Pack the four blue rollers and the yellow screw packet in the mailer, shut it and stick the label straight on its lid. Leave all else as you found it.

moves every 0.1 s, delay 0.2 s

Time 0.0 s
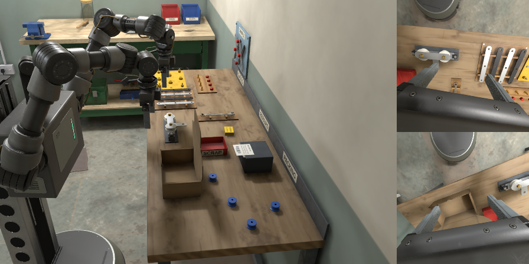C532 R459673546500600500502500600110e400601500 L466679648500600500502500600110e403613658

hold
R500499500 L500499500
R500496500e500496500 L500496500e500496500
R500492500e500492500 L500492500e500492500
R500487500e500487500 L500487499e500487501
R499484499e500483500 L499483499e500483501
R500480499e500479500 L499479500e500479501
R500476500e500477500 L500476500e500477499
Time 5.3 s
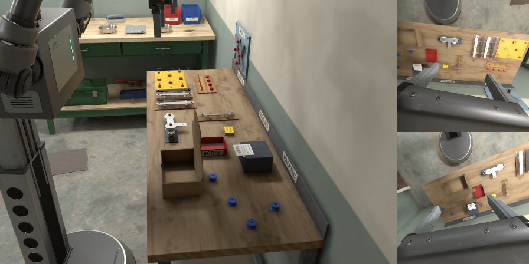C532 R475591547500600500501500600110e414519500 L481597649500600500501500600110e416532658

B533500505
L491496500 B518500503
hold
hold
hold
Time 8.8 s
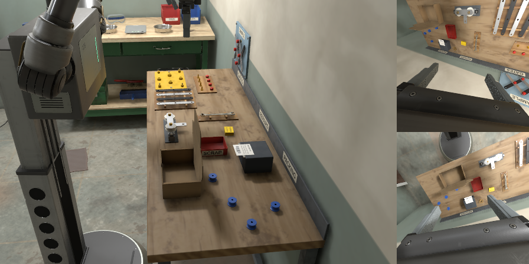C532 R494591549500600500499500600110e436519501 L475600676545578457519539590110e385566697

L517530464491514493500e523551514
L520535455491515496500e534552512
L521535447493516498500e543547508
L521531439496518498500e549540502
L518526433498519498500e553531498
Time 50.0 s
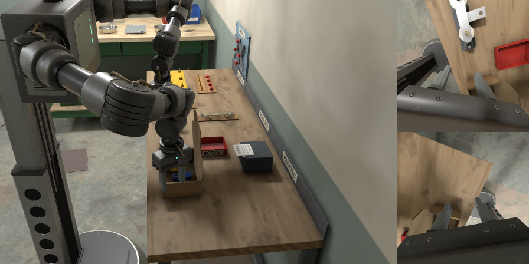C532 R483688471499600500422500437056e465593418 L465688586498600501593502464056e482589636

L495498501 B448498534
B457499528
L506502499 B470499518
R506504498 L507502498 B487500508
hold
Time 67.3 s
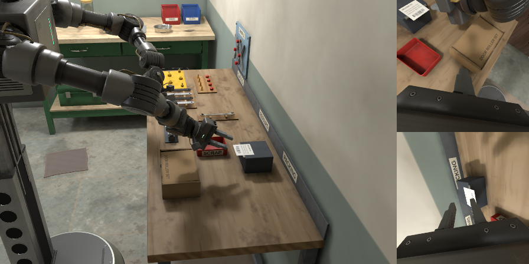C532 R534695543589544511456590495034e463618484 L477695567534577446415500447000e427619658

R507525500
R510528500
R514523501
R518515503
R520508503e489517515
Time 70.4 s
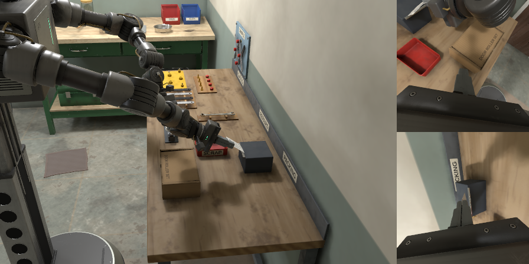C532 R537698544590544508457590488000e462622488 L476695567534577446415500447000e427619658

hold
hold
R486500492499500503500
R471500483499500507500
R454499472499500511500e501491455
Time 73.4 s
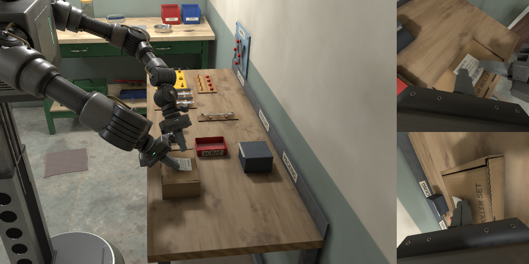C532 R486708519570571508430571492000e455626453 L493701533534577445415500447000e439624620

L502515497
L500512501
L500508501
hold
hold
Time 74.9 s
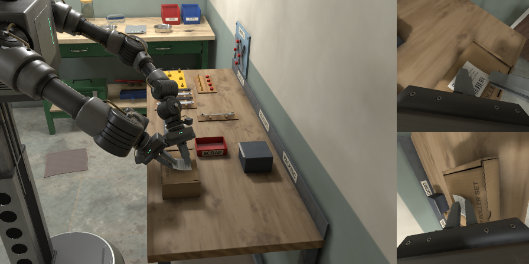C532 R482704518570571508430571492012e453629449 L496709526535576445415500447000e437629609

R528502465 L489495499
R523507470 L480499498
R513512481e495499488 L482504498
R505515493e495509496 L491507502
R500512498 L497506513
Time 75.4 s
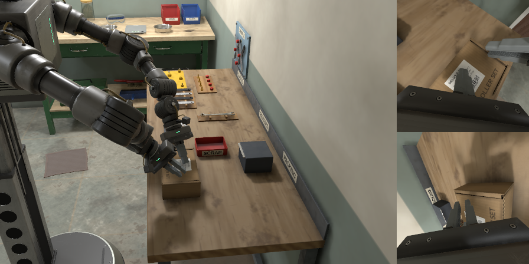C532 R492704504570571509430570491012e455615441 L492708526534577446415500447000e437629612

R501505500 L500503523
L511503523
L522502513
L522502494
L514503477
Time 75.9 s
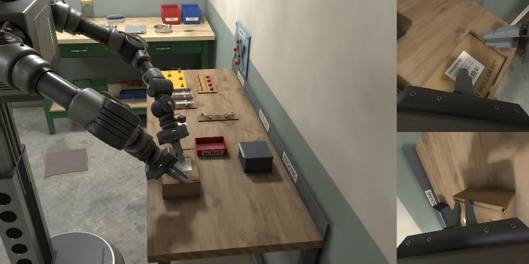C532 R493707503570570509430571491011e454617440 L490709531535576444415500447000e436630618

L507503465
L502503464
L491503473
L478504485
L470504493
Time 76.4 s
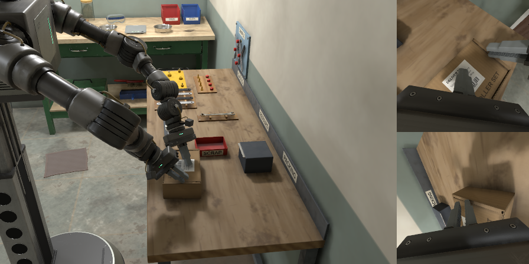C532 R494707502571570508430571491010e454617440 L496709523535577446416500447000e437629605

L469504497
L476504509
L486504522
L494503533
L496502537
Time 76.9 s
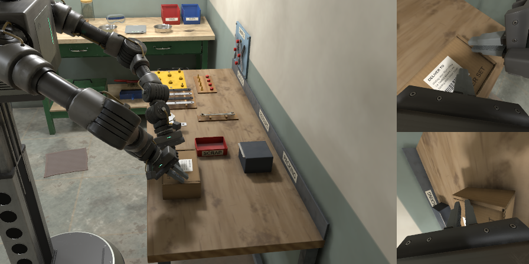C532 R493708502570570509430571491011e454617440 L485709520535576445416501446000e436632610

L498497531e502491527
L499493520e503489518
L501492508
hold
hold
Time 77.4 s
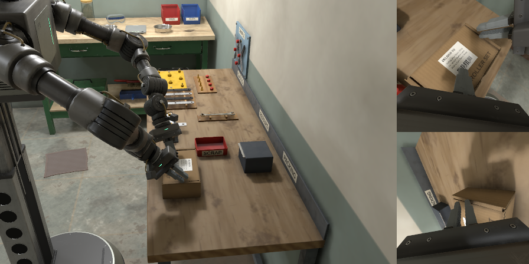C532 R493708503570571509430571491011e454617440 L482708533535576445415500447000e436629624

hold
L501500500
hold
L501500499
L502500499
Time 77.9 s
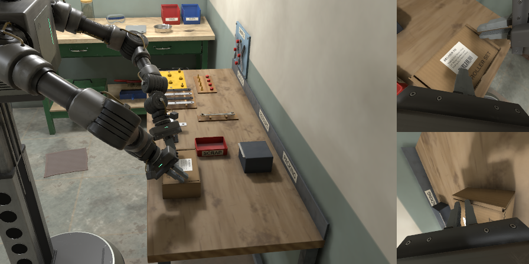C532 R493708503570571509430571491011e454617440 L482707534534576446415500447000e436629625

L502501499
hold
hold
hold
R499490496500500500540 L499488502500500500540
R495475491500500500540 L496476508500500500540
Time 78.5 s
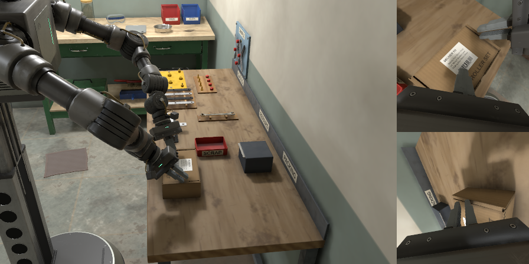C532 R493708503570571509430571491011e454617440 L482707533534576446415500447000e436629624

R486461481500500500540 L489469521500500500540
R477456472500500500540e483473462 L478470535500500500540
R476461472500500500533 L472469545500500500538
R481471479 L471470547
R490485488 L477476540
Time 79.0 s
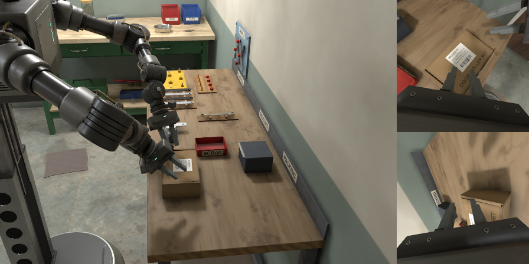C532 R489695495570571509430571491042e449610429 L479697541535577446415500447036e436622635

R498495495 L485483529
L492491515
hold
hold
hold
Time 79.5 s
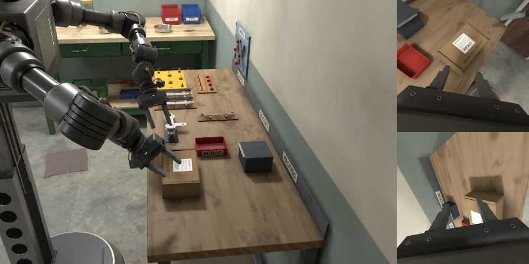C532 R484687490570571509430571491060e445605421 L469686558535577446416500446060e430615655

hold
hold
hold
L500500501
L499500501
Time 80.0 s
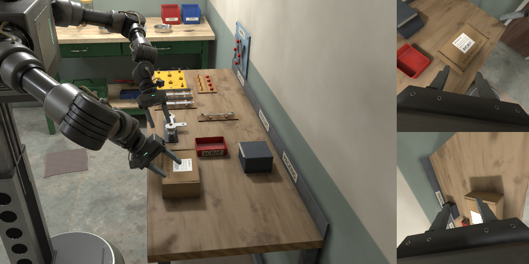C532 R484687490570571509430571491060e445605421 L468686558534577446415500447060e430615655

L499500501
hold
hold
hold
hold
hold
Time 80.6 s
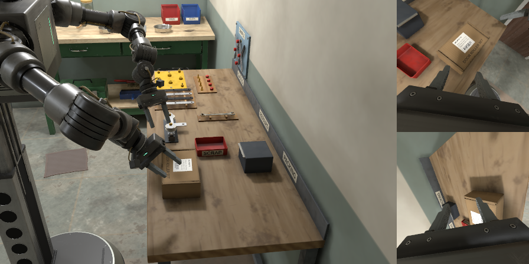C532 R484687490570571509430571491060e445605421 L468686558534577446415500447060e430615655

hold
hold
hold
hold
hold
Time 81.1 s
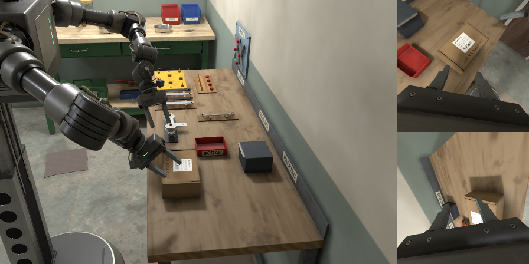C532 R484687490570571509430571491060e445605421 L468686558534577446415500447060e430615655

done
